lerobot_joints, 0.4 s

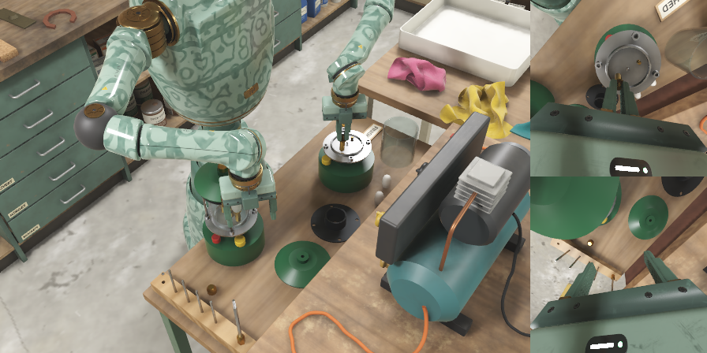R joints 90 63 -93 100 -124 100 -134, 461 -359 247, 0 1 -100, 65 76 0, 85. L joints 88 19 -105 98 107 -88 57, 426 50 172, 0 0 -100, 76 65 0, 8. Torso joints 388. Base. Camera 1049 -919 1209, -48 50 -72, 77 64 -6
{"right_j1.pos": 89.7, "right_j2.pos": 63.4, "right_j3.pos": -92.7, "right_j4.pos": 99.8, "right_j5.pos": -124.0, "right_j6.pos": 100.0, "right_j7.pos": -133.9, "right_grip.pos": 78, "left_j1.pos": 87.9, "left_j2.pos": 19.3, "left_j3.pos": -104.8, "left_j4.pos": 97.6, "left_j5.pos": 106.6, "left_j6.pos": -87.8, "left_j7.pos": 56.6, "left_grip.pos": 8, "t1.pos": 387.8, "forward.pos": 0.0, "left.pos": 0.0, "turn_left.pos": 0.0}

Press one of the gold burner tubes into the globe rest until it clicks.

{"right_j1.pos": 89.6, "right_j2.pos": 63.2, "right_j3.pos": -92.7, "right_j4.pos": 99.5, "right_j5.pos": -123.9, "right_j6.pos": 100.0, "right_j7.pos": -134.0, "right_grip.pos": 78, "left_j1.pos": 86.5, "left_j2.pos": 19.1, "left_j3.pos": -105.1, "left_j4.pos": 96.5, "left_j5.pos": 105.1, "left_j6.pos": -86.9, "left_j7.pos": 55.8, "left_grip.pos": 0, "t1.pos": 387.7, "forward.pos": 0.1, "left.pos": -0.1, "turn_left.pos": 0.0}
